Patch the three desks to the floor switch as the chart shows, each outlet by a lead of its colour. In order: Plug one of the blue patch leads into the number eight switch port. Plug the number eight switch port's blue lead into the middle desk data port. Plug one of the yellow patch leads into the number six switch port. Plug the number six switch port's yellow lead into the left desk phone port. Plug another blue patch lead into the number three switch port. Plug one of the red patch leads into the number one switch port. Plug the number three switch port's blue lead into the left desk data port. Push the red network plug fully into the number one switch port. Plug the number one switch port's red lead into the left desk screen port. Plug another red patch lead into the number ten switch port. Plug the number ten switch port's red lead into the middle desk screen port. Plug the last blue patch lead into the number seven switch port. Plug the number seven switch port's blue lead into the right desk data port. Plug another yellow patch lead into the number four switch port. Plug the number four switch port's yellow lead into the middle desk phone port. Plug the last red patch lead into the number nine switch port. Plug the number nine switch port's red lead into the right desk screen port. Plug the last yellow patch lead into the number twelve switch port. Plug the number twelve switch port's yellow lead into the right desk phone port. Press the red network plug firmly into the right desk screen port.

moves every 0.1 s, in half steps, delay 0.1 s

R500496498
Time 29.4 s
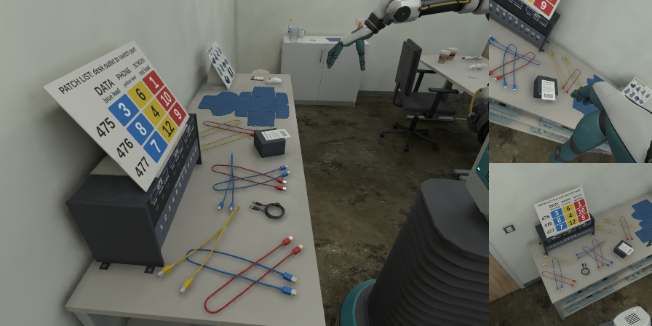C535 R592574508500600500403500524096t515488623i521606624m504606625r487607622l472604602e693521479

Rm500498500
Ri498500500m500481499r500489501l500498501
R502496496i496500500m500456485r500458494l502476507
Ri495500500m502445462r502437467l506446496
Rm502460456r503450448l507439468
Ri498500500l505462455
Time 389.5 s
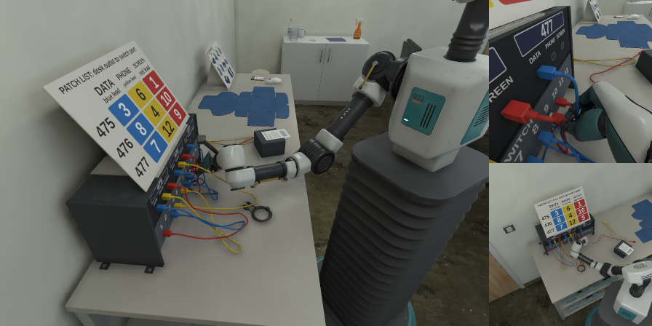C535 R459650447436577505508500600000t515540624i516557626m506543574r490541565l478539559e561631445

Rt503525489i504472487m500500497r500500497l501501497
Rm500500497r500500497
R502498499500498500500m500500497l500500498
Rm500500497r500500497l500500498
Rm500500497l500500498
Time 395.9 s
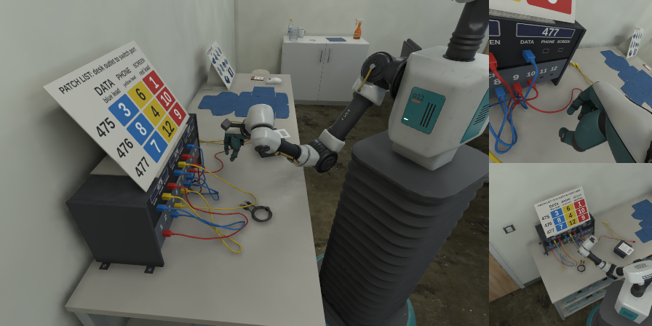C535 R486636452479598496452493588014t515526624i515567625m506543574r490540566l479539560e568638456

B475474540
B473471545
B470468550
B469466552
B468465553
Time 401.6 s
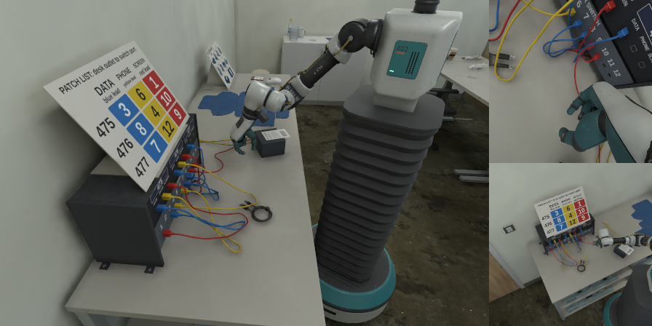C535 R502641468531593519410535475014t515526624i515567625m506543574r490540566l479539560e547611533

R514522531506468481500
R512520533504468480500
R510520534504468480500
R509518536502468480500
R509518538502468480500
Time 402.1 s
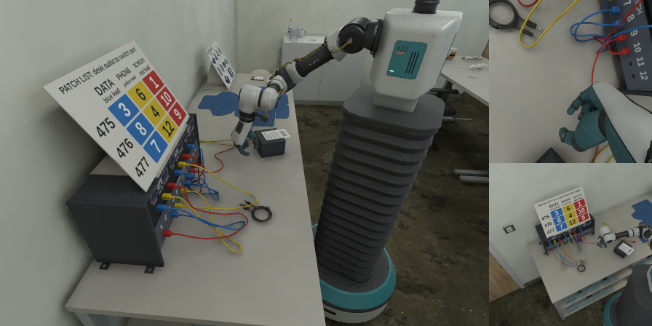C535 R506647478539586533428551454014t515526624i515567625m506543574r490540566l479539560e541598545

R506516542502468480500
R504516544500468480500
R501512547498468479500
R498510551498466481500
R494508552498468481500
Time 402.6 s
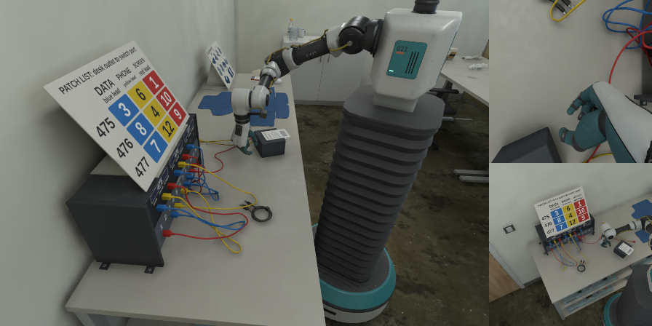C535 R507651489543578546454562437014t515526624i515567625m506543574r490540566l479539560e534582553

R491506555496468481500
R488504559494468480500
R486502562494468480500
R483500566492468480500
R483496568490468480500
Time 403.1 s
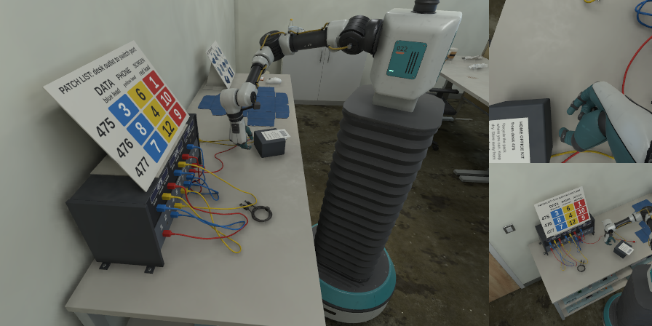C535 R504653505541573555486565425014t515526624i515567625m506543574r490540566l479539560e529566554

R482494570487470481500
R486492573487470481500
R488490573485470481500
R494488572483470480500
R500488571481472480500
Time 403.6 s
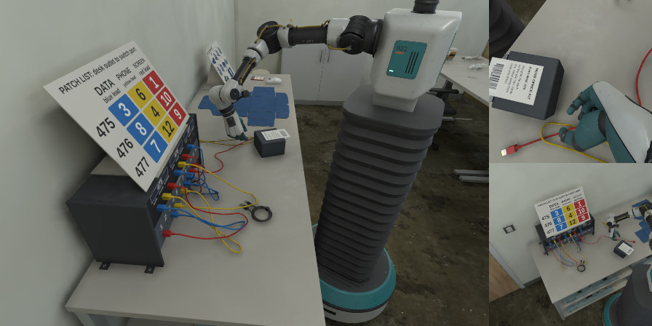C535 R499653523538572558518556419014t515526624i515567625m506543574r490540566l479539560e526558552

R504486572481472480500
R513488568481472480500
R521488561481474480500
R528490552480474480500
R536492548480474478500
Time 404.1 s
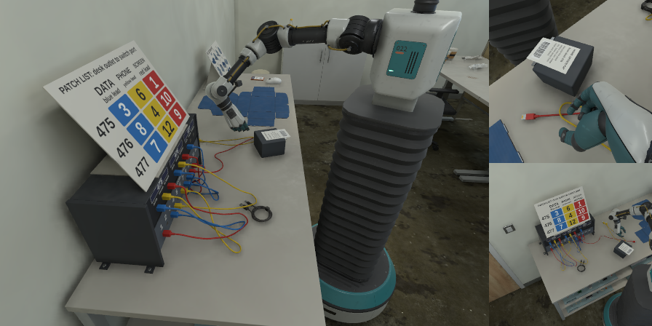C535 R499652540538575554545536419014t515526624i515567625m506543574r490540566l479539560e526558553

R543496541480474478500
R548500534480476478500
R552506526482476478500
R553514521482478478500
R542524514487484483500
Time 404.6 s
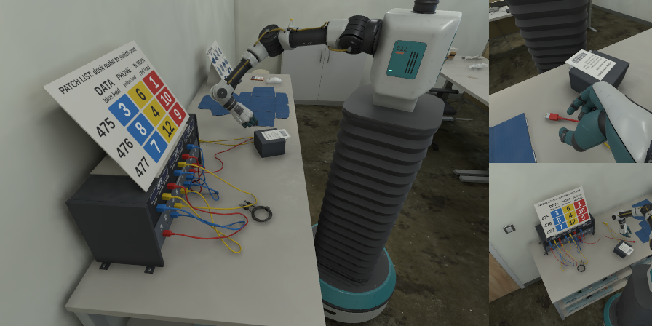C535 R509653550541577549567511427014t515526624i515567625m506543574r490540566l479539560e529562555

R527532509492490490500
R512530500
R505522497
R501508496502502500500
hold
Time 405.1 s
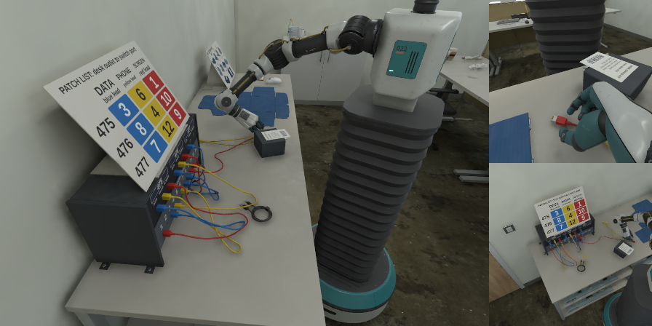C535 R515661553544577547574499432014t515526624i515567625m506543574r490540566l479539560e535577557

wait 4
R503494496
hold
hold
hold
R512504500
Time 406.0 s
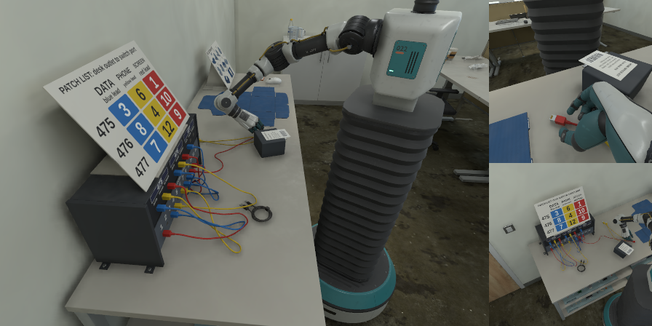C535 R515661552544577547573500432014t515526624i515567625m506543574r490540566l479539560e535577557

R522512502
R527518505
R522518504500502498500t500502500i500498500
R514518501t500504499i500497499l500500499
R507514497t500503500i500497500l500501500
